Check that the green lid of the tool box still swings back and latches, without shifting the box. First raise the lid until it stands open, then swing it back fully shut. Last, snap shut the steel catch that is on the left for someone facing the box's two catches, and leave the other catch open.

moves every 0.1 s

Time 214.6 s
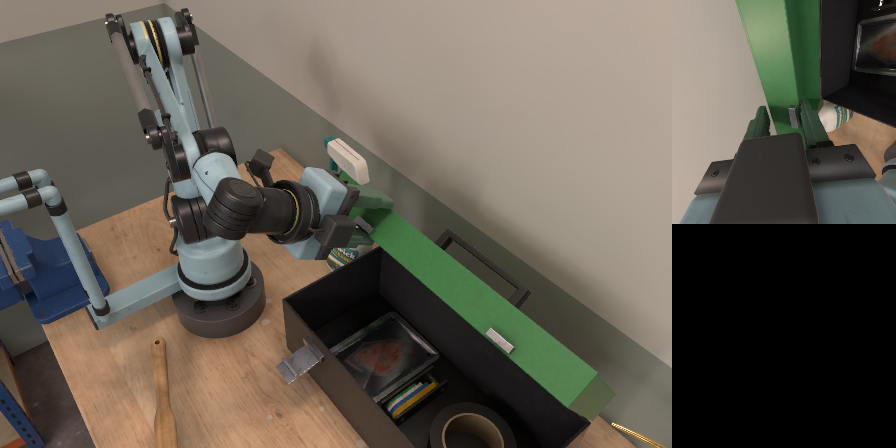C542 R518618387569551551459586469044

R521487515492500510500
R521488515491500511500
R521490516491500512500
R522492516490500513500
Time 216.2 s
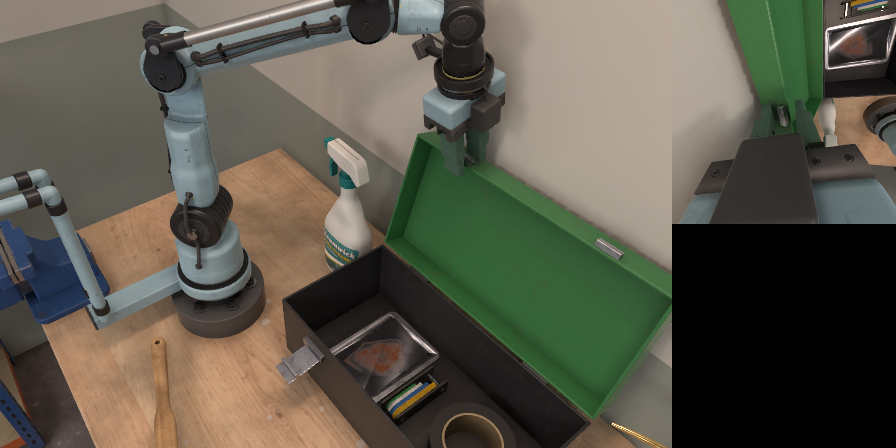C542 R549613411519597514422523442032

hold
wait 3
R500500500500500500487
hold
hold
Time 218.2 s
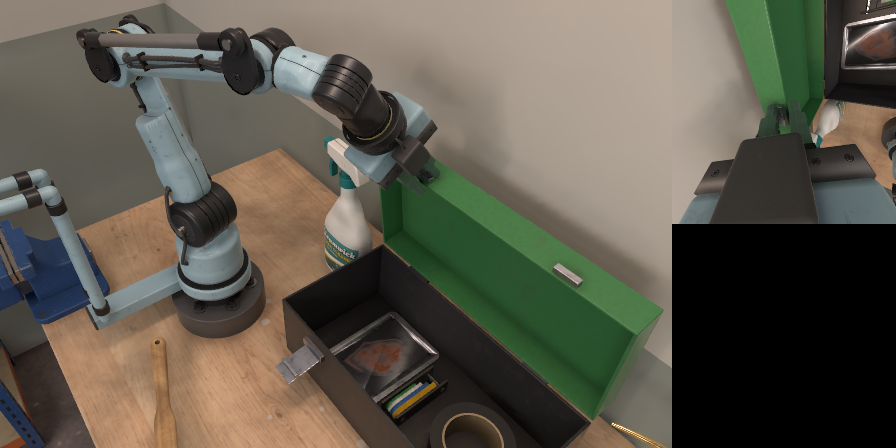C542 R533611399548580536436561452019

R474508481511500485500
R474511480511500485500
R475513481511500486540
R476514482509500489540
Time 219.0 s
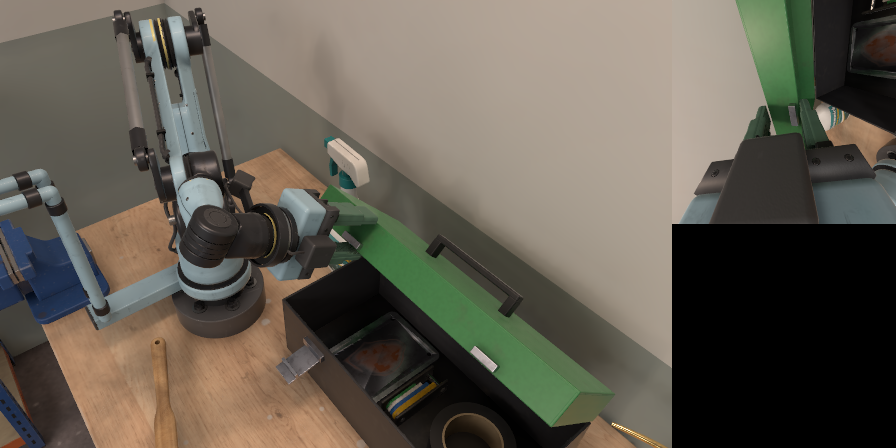C542 R512622383571547553463588472050

R484520488
R487519490
R489518491499500501500
R491518492498500503500
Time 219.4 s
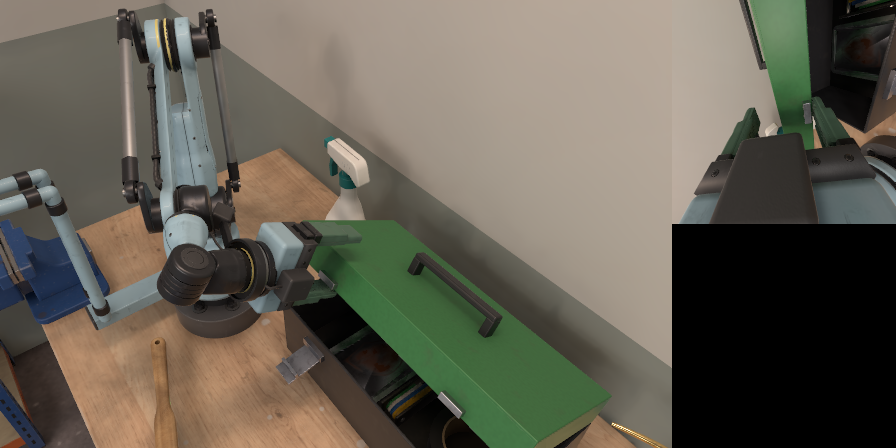C542 R506630379571547553463588472074

R492521494497500505500
R492526494496500506500
R493529495495500506500
R494530495496500506500
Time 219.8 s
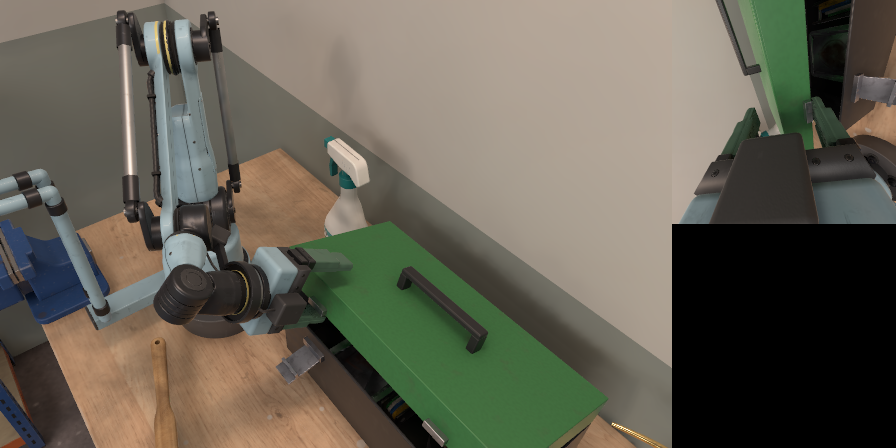C542 R503641376567555550456584467074

R495528496497500504500
R497525498
R498520499499500501500
R499516500
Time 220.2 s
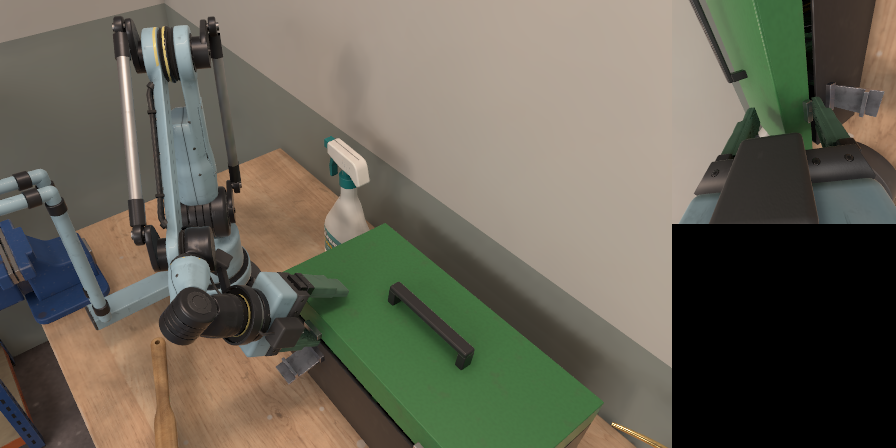C542 R501651375565558549453581465074

R500512500
R500506500
R500502500
hold
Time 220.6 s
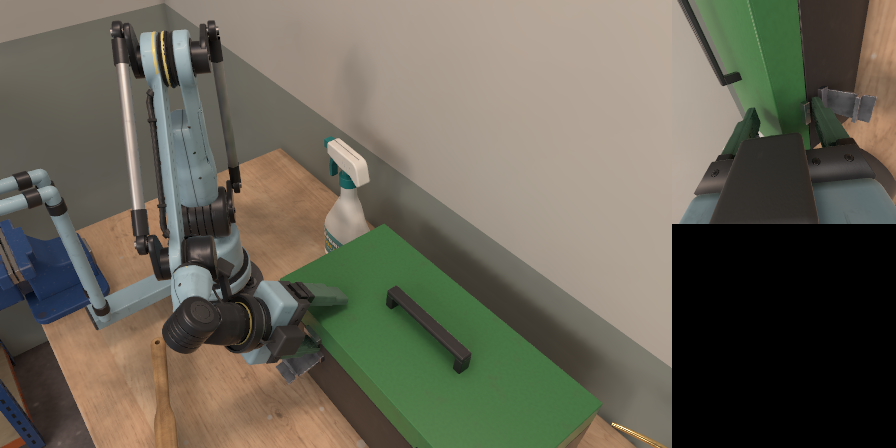C542 R501655375565559549453581465074

hold
R488499491498500503500
R476499482495500507460
R466504475493500510460
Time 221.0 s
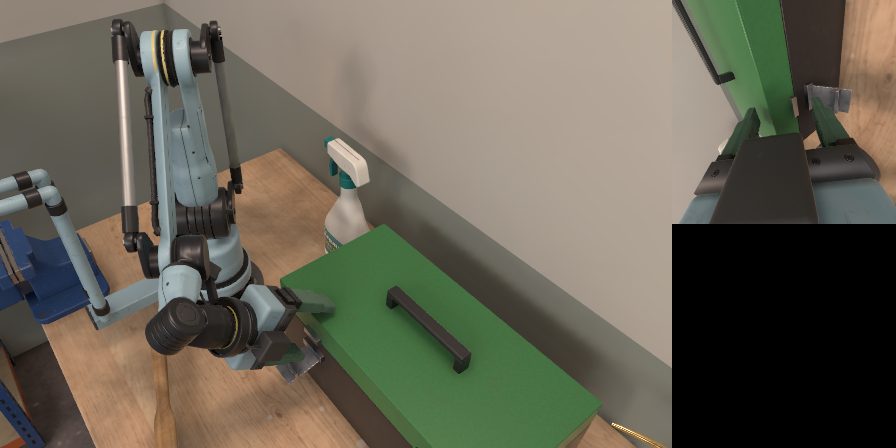C542 R496654371562563547450578462074

R461513473492500511460
R463525475491500511500
R470535479492500511460
R482537487495500508460
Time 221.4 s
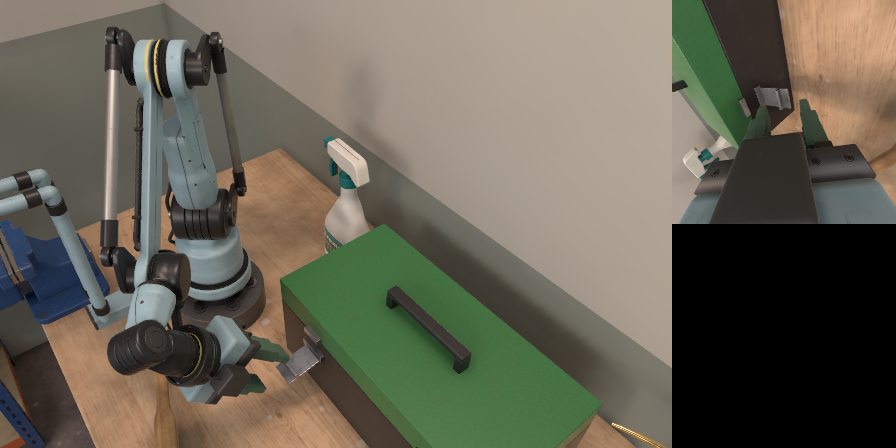C542 R481666361551577538438563454036

R493531496498500503460
R499518500499500501466
R500506500
hold
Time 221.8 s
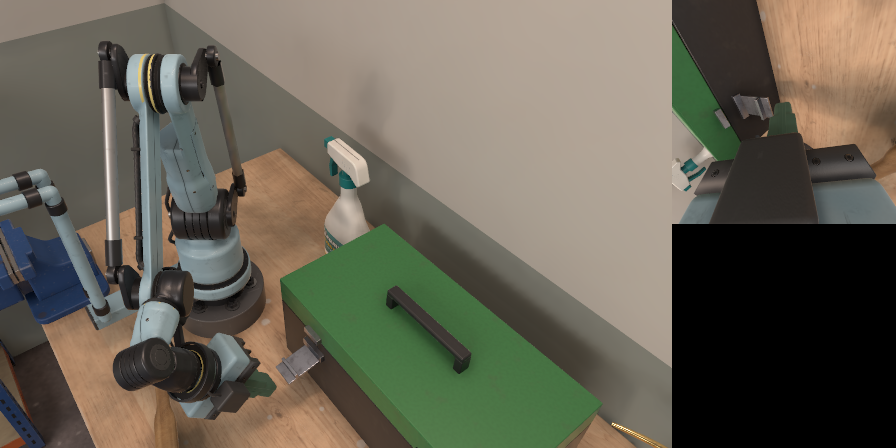C542 R480672360549579537437562453000

hold
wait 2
R504508503
R508514506
R511512508
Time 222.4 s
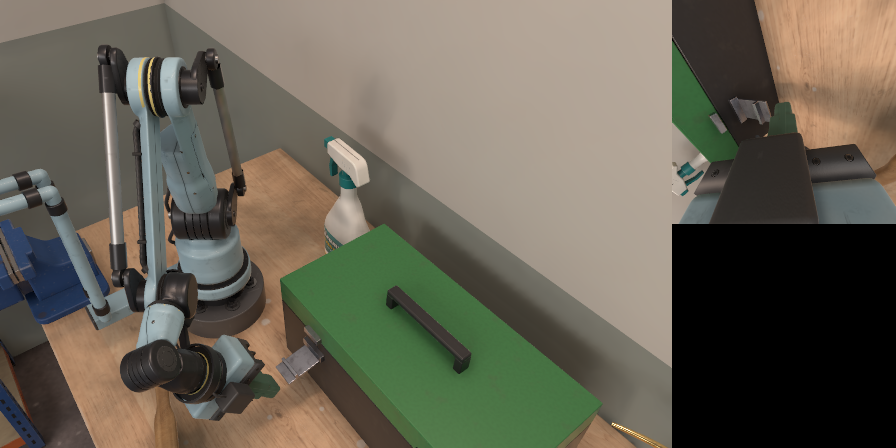C542 R482675361549579537437562453000

R511504509
R506491505
R501478501
R500472500
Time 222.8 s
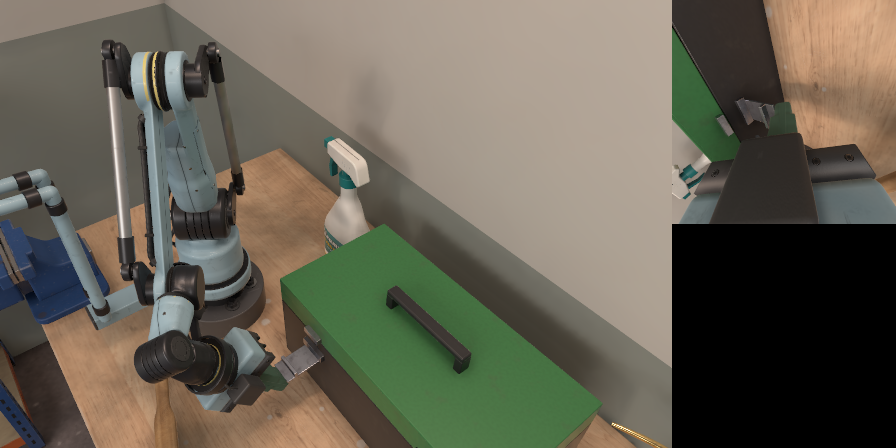C542 R484672363549579537437561453000

R502473501
R506476504
R509477507
R511481509
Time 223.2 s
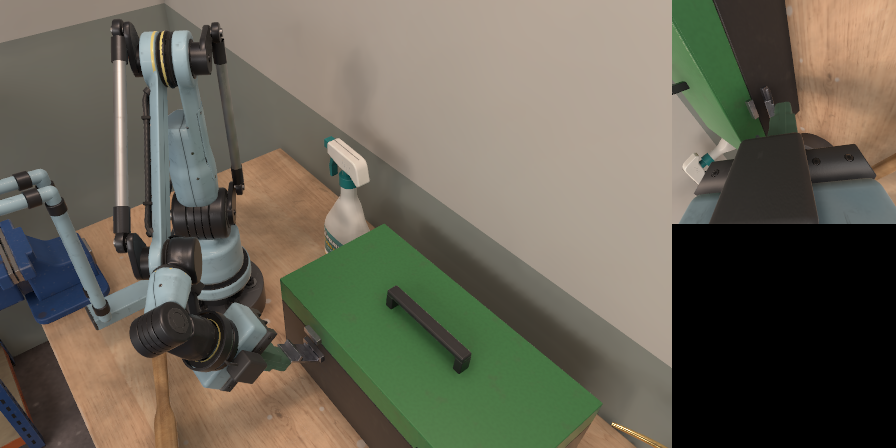C542 R486662365549579537437561453000

R512486509
R512491508
R511494508
R508496507
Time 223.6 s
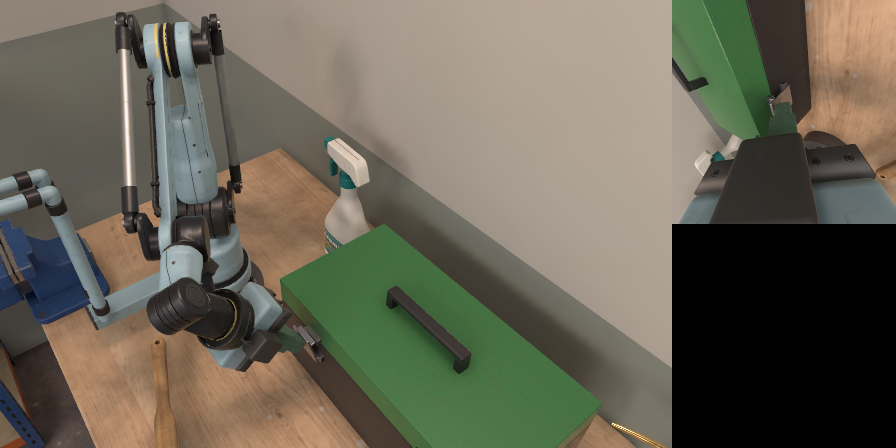C542 R491657368549579537437561453000

R506498504
R503500502
R501500501
hold
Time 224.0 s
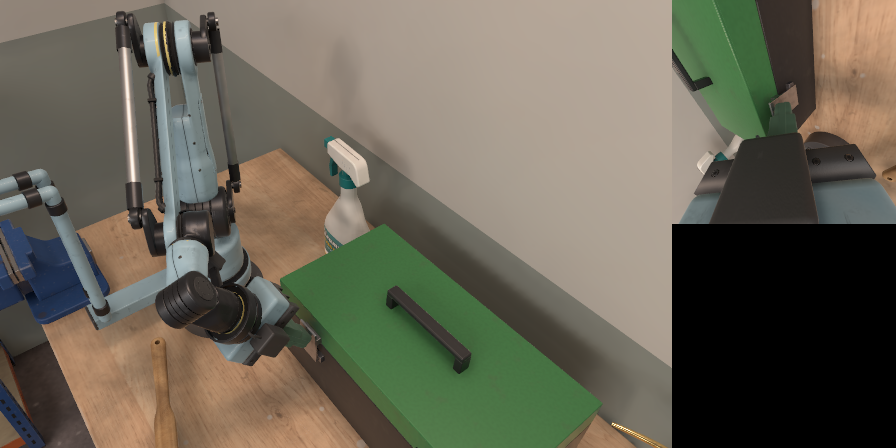C542 R493657370549579537437562453000

hold
R496492497
R491484493500500500540
R486476489500500500540
R483471488500500500540
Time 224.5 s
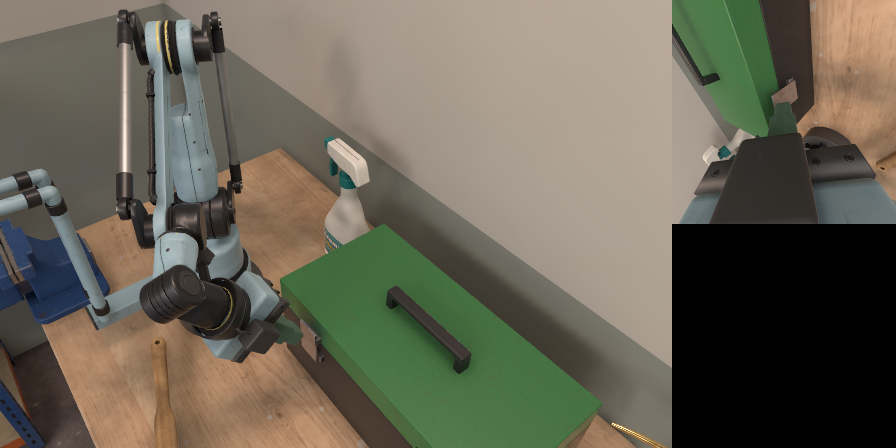C542 R489651367549579537437562453002

R483468488500500500540
R485468488500500500540
R488474491500500500540
R491481494500500500540
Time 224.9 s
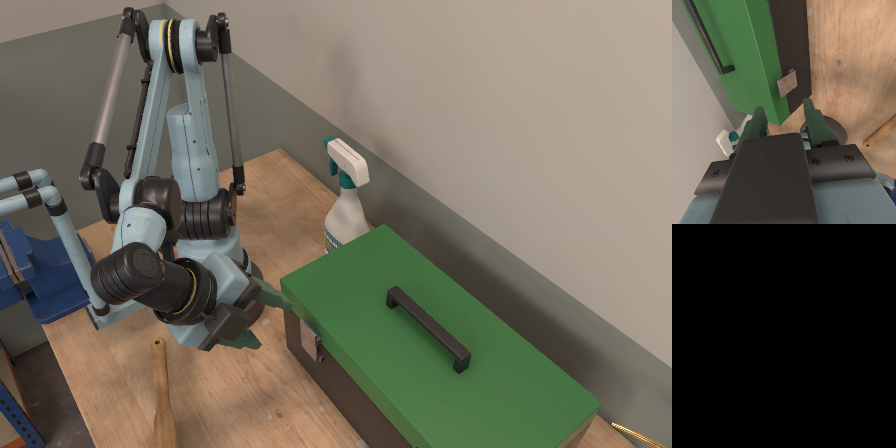C542 R483638362549579537437562453059

R495490497500500500535
hold
hold
hold
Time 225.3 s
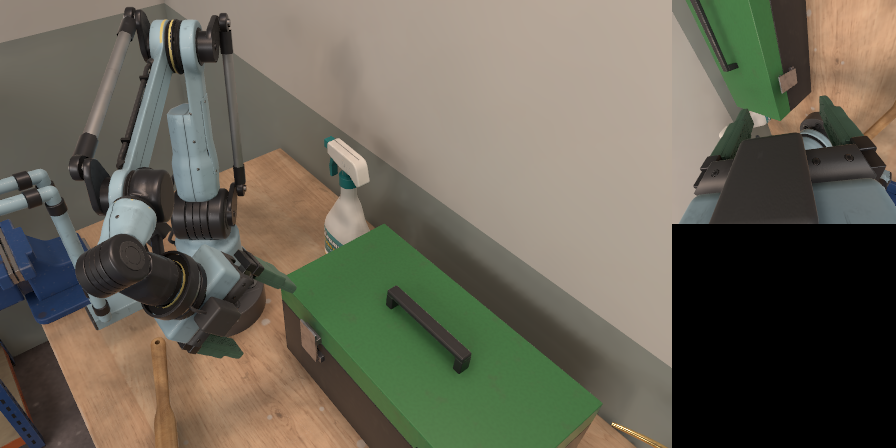C542 R482635361549579537437562453094

hold
hold
hold
hold
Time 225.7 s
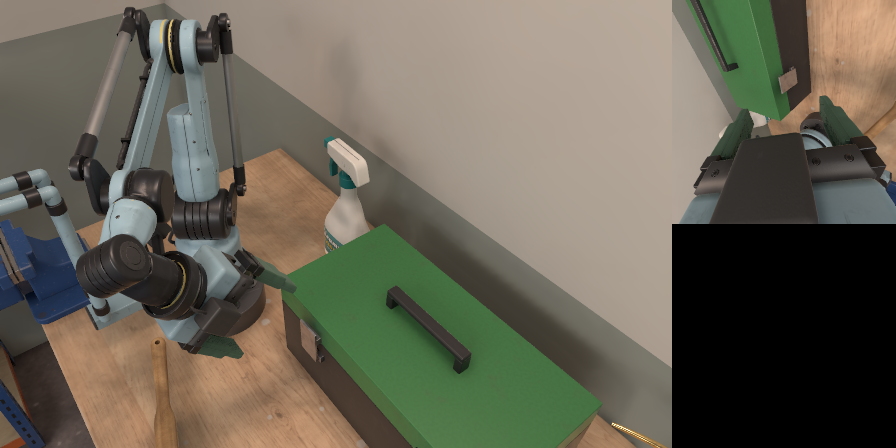C542 R482636361549579537437562453094

hold
hold
hold
hold
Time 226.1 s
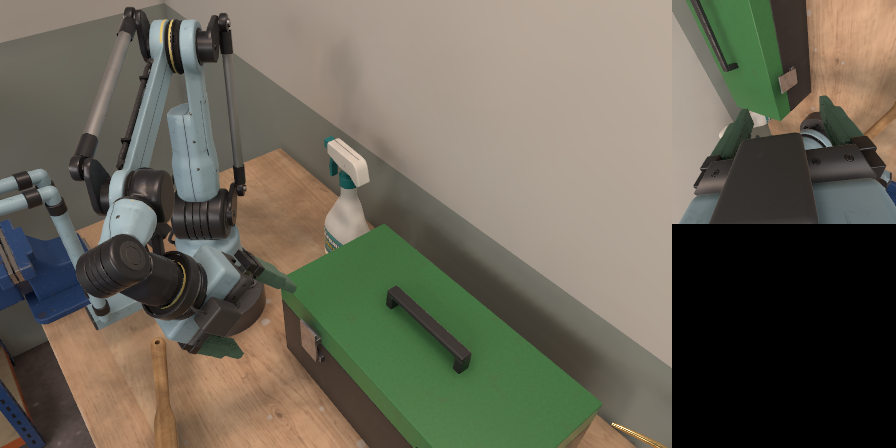C542 R482636361549579537437562453094

done
